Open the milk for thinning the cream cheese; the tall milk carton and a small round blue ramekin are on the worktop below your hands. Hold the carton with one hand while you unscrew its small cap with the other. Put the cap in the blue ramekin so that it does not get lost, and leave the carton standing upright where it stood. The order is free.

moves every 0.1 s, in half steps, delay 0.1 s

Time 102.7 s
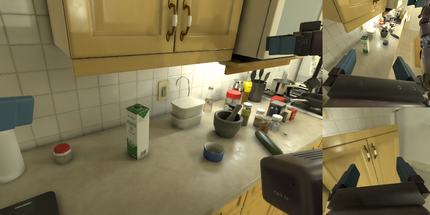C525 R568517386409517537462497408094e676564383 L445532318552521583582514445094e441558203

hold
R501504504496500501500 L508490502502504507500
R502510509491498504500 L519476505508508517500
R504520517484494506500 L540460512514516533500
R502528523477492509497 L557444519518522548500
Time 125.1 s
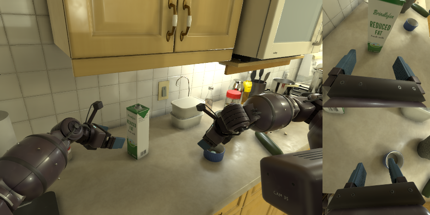C525 R546609408475582551558470576057e641572409 L459607405558550565574500433094e424592288

hold
hold
hold
hold
hold
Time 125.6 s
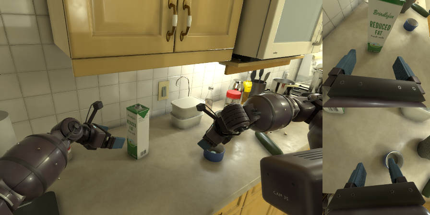C525 R546609408475582551558470576057e641572409 L459607405558550565574500433094e424592288

done
